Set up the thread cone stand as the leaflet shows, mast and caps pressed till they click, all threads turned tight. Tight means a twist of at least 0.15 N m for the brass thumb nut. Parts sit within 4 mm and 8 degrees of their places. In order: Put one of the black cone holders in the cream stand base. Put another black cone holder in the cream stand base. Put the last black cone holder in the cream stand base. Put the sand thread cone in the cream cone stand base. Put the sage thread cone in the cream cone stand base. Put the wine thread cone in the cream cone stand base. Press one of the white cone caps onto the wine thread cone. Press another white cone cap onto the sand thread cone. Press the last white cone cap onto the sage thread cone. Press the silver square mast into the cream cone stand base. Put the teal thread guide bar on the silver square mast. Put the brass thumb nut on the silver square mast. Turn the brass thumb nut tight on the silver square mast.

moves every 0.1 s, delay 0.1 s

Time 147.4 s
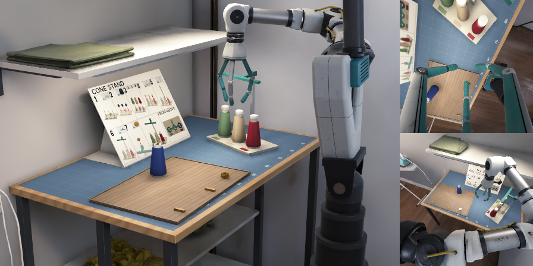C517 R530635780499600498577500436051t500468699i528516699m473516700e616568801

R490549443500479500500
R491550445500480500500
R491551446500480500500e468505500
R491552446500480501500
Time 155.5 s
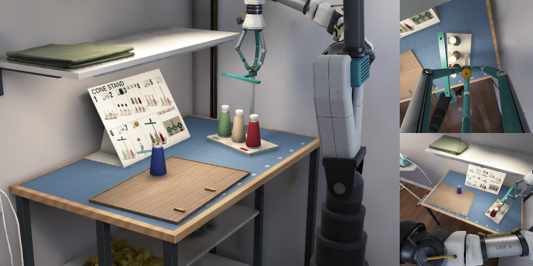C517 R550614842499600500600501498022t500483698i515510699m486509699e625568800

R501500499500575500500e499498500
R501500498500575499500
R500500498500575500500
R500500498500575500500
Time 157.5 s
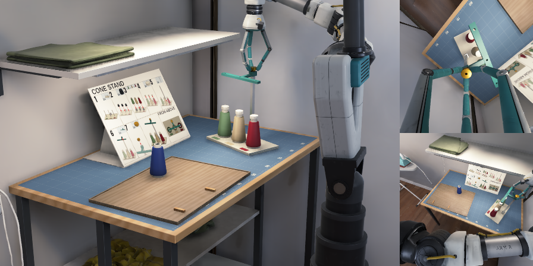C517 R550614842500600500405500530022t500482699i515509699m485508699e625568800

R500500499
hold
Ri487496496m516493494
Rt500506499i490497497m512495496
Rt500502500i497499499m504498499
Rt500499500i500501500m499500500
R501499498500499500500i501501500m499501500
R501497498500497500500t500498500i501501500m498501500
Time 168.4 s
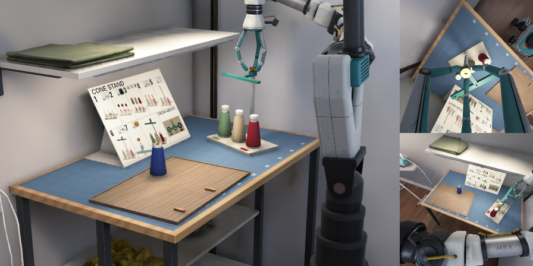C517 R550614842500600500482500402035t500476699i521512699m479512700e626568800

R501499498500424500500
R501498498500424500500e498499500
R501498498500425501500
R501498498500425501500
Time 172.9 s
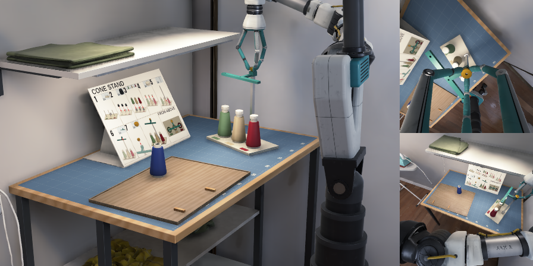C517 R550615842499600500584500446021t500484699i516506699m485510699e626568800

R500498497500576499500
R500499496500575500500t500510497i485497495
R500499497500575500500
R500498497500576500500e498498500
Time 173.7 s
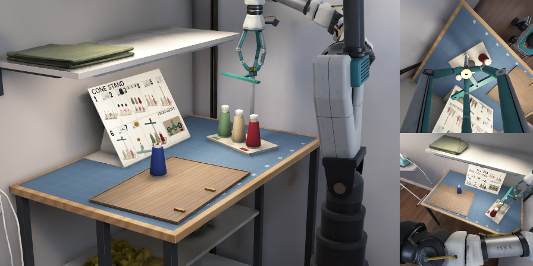C517 R550615842500600500444500417021t500484699i515506699m485510699e626568800

R499499497500576500500
R499498498500576500500e498499500
R499498498500574500500
R499498498500566500500i486498496m515491494
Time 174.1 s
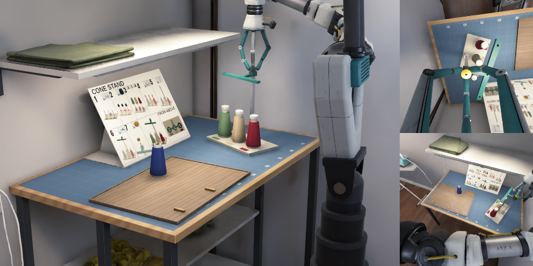C517 R550615842500600500404500472021t500484699i515507699m484509700e626568800

R500499498500555500500
R500499498500537500500
hold
Rt500508498i489498497m513492495
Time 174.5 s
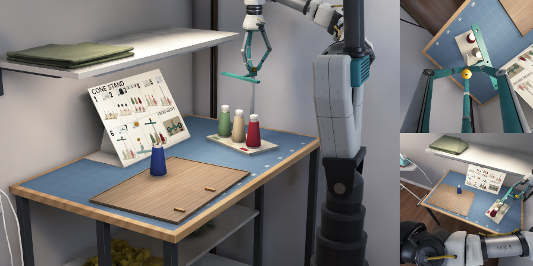C517 R550615841500600500404500529021t500484699i514507699m484510699e626568800

Rt500506499i491500498m511493496
hold
hold
Rt500505498i493499498m509495497
Rt500502499i498500499m503498499
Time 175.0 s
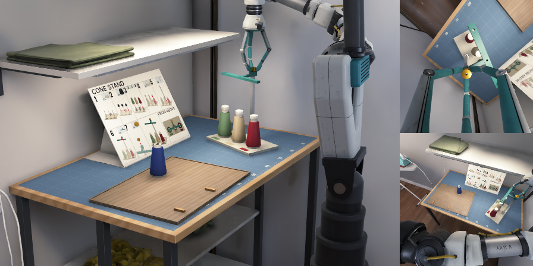C517 R550615841500600500405500532022t500483699i515507699m484510700e625568800

R500499499500499501500t500499500i501500500m499500500
R500498499500497501500t500499500i501501500m499501500
R500498499500489500500t500498500i501501500m499501500
R501499498500478500500t500498500i502502500m498501500
R501499498500460500500t500495500i504503500m496502500
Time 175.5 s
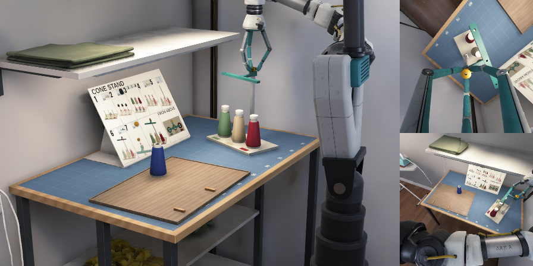C517 R550615842500600500403500523027t500480699i517508699m482511700e625568800

R501499498500444500500t500495500i504503500e500497499
R501498498500432500500m498501500
R500498498500427500500
R500498498500425501500i501501500
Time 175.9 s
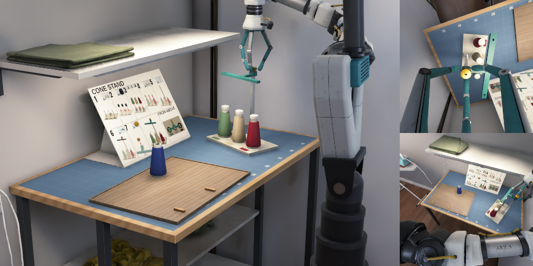C517 R550615841500600499408500461036t500475699i521511699m479513700e626567800

R500498499500424501500
R501498499500424501500
R501498499501423500500
R501499498501423500500
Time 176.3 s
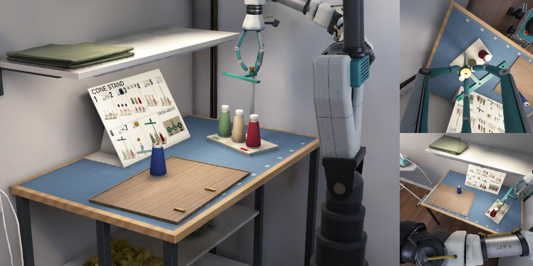C517 R550615842500600499464499407037t500475699i521512699m479513700e625568800

R501498498501423500500e499499500
R501499498500424500500
R500498498500424501500
R500498498500424501500
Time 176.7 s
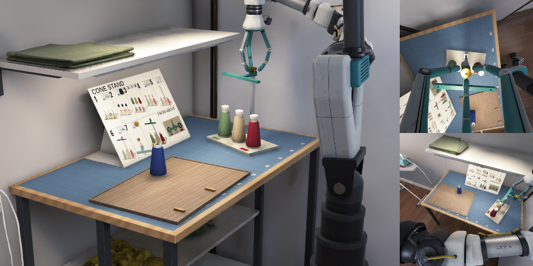C517 R550615842500600500533499406037t500475699i521512699m479513700e626568800

R500498498500424501500
R501499498501424500500
R501499498501423500500e499499500
R501499498501423500500
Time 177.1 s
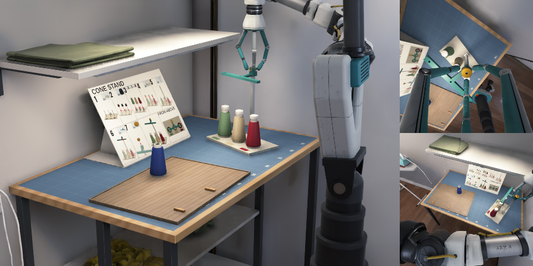C517 R550615841500600500595500467037t500475699i521512699m479513700e625568800

R501498498500423501500
R501498498500424500500
R500498499500424500500
R500498499500424500500e497498500
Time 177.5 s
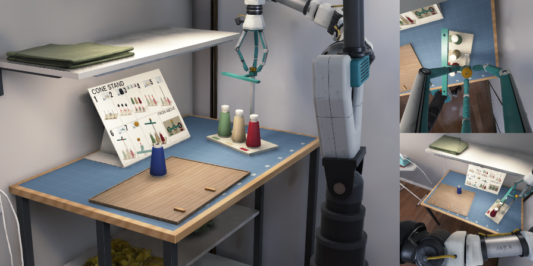C517 R550615841500600500589500546037t500475699i521512699m479513700e626568800

R500498498500423500500
R501498498500423501500
R501499498500423501500
R501499498500424501500
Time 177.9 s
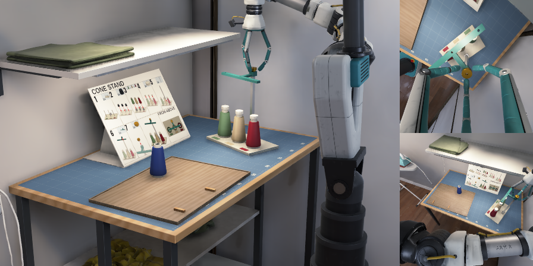C517 R550615841500600500529500596037t500475699i521512699m479513700e626568800

R500499498500426500500
R500498498500434500500e497498500
R500498498500445500500
R501498499500463500500
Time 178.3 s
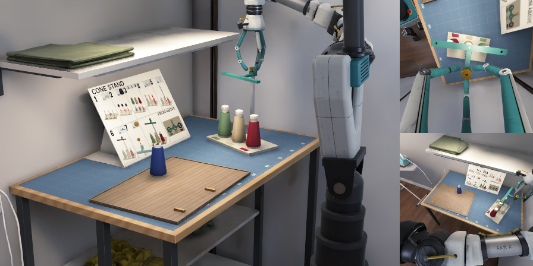C517 R550615841500600499458500591037t500475699i521512699m479513700e625568800

hold
hold
hold
hold
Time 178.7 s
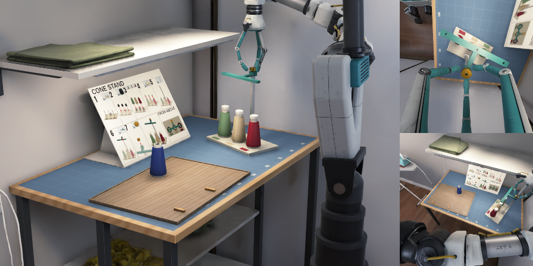C517 R550615842500600499443501582037t500475699i521512699m479513700e625568800

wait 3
Rt500504500i496498500m505497500
R500498498500499500500
Rt500504500
Rt500504500i496498500m505497500
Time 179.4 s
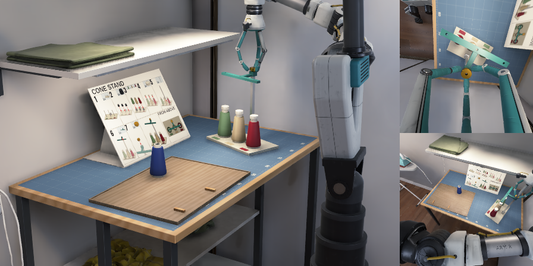C517 R550615842500600499442501582029t500479699i518510699m483510700e625568800

Rt500504500
R501499498501502500500t500504500i496498500m501500499
R501499498501510500500t500501500i500500501m503498499
R501499498500521500500t500504499i495497498m508495497
R500499498500539500500t500507497i490494496m513492495
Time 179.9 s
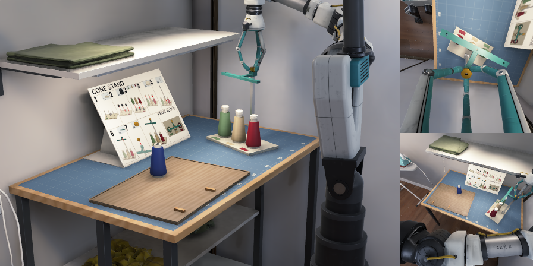C517 R550615842500600500446500584025t500482700i516509700m484510700e626568800

R500499498500555500500m512492496
R500498498500566500500i489497497m510492497
R501498498500572500500e499499500
R501498498500574500500
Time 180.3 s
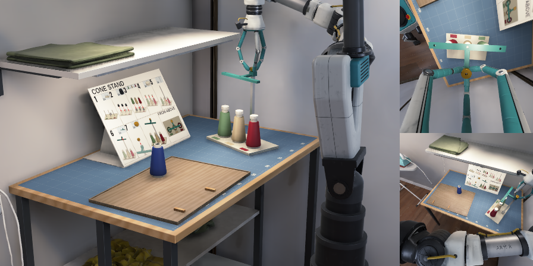C517 R550615842500600500498500600022t500483698i515508699m485510700e625568800

R501498498500575500500t500506499m510491496
R500498498500575500500
R501498498500575500500
R501498497500576500500
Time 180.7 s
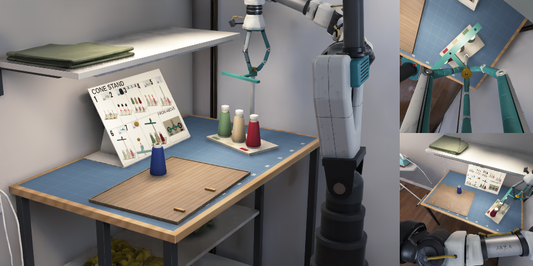C517 R550615842500600499569501572022t500483699i515508699m485510700e625568800

R501498497500576500500e499497500
R500498497500576500500i488497496
R500498497500575500500t500508497i486496495m511490495
R500498497500575500500t500509497i484496495m513489495
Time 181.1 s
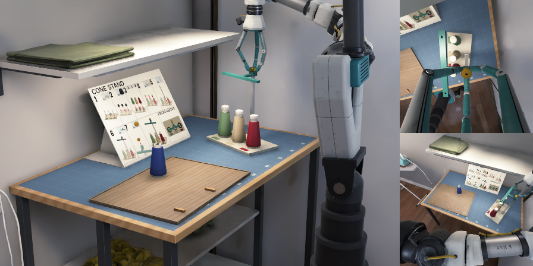C517 R550615842500600499599500511022t500483699i516508699m485509700e626568800

R500498497500575500500
R500498497500575499500t500509497
R500498497500575499500
R500498497500575500500
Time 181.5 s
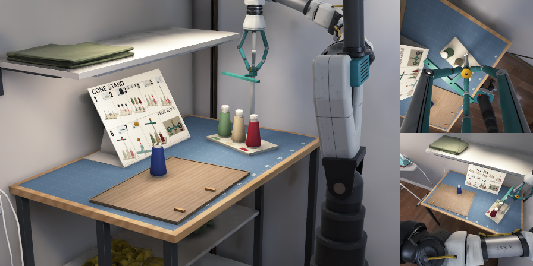C517 R550615842500600500571500430022t500483699i515508699m485509699e626568800

R500498497500575500500e498497500
R500497497500575500500
R500497497500576500500
R499498498500576500500
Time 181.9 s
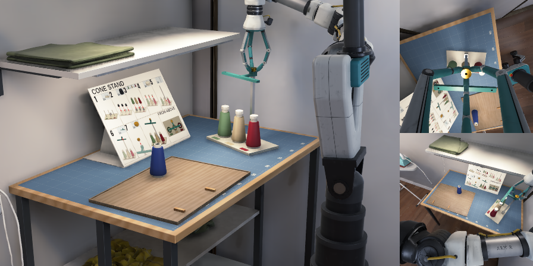C517 R550615842500600500510500400022t500482699i515508699m485509700e626568800

R500498498500576500500
R500498498500575500500t500510497i483498494
R500498498500574500500i482500494m511488495
R500497498500567500500i481502494m510485495
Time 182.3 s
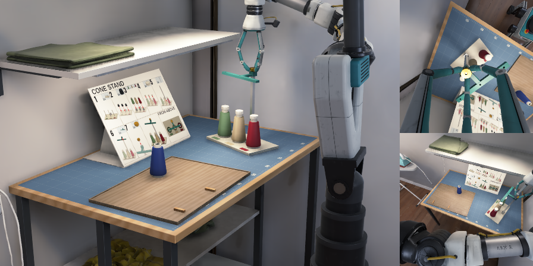C517 R550615842500600500429500430022t500483699i516504699m487511699e626568800

R500497498500559500500
R501498498500551500500i485497495m506483496e499499500
R501498498500545500500
R501498497500540500500
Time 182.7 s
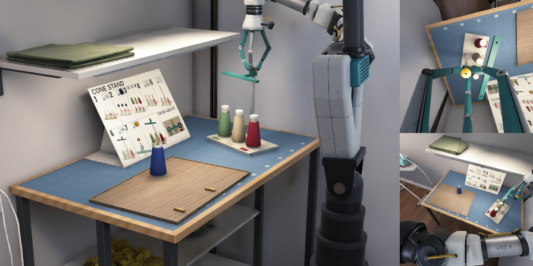C517 R550615842500600500402500478021t500481699i514509698m490512699e626568800

R501498499500536500500t500512496i487499496m506481494
R502498500500525500500
R502498500500515500500
Rt501512497i495495498m503480496
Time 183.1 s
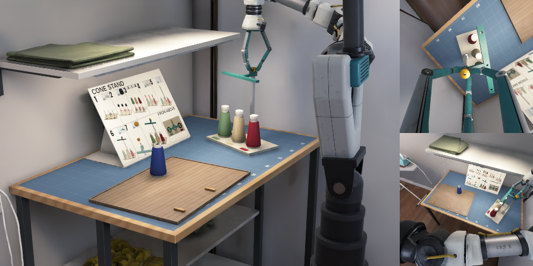C517 R550615841500600500402500519020t500481699i508510697m492513699e625568800

hold
Ri495494498m502480496
hold
Rt500510497i496496498m505491497
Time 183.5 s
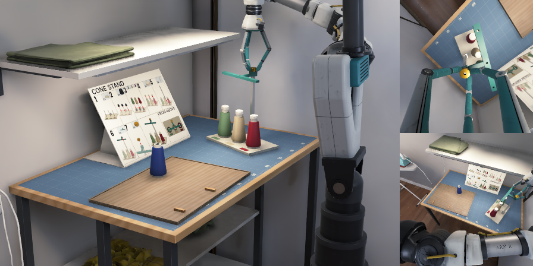C517 R550615841500600500402500522020t500480699i510509698m493514699e625568800

R503498499500501500500t500503499i498499499m500495499
Rt500499500i500501500m499500500
Rt500498500i501500500m498499500
Rt500497500i501500500m497499500
R502497498t500497500i502500500m496499500
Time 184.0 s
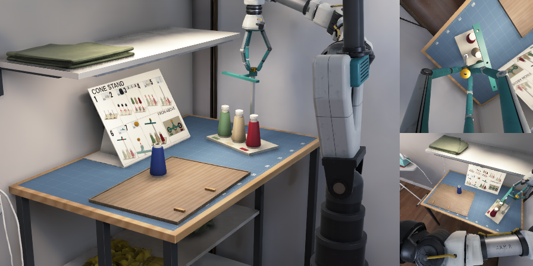C517 R550615841500600500403500523024t500479699i511511698m493516699e625568800

R502494498t500494500i506502500m491500500
R501487497500499500500t500490500i514505501m482503500
R498479494500497500500t500486500i518507501m479504500
R493474484500493500500t500485500i517508501m482505500
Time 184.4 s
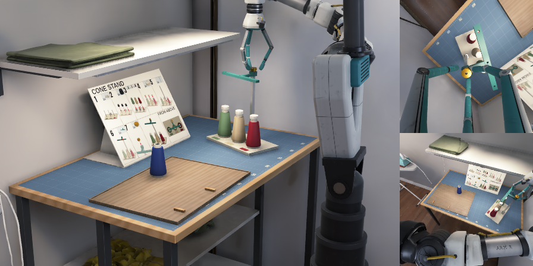C517 R550612841500600499402500522050t500467699i525516699m474518699e625567800

R489472474500488500500t500491500
R486475465500484500500t500497500e494489499
R484480461500483500500e495491499
R485485464500484500500i501500500
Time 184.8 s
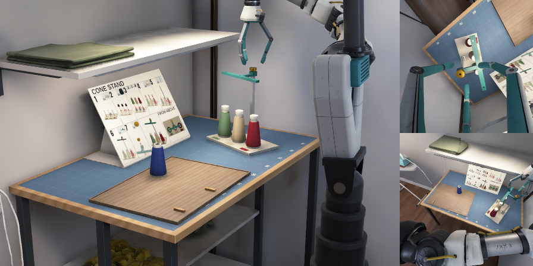C517 R547605834500600499401500511070t500458699i535521699m465521699e624565800

R488489470500487500500
R492493480500491500500
hold
hold
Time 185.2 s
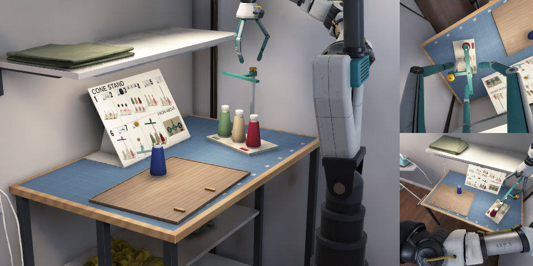C517 R543602826500600500400500497070t500458699i535521699m465521699e622563800

hold
R501498498m500499500
hold
hold
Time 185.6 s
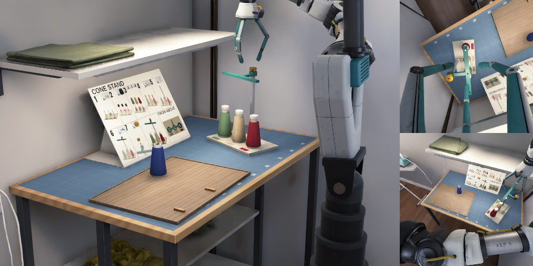C517 R543602825500600500400500496070t500458699i535521699m465521699e622563800

hold
R501498499
hold
hold
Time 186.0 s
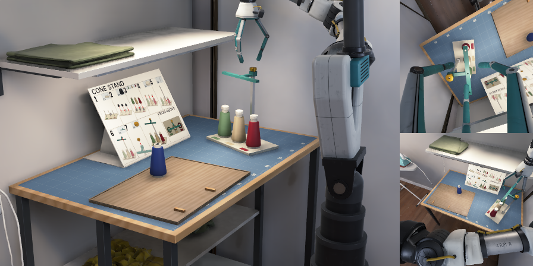C517 R543602825500600500400500496070t500458699i535521699m465521699e622563800

done
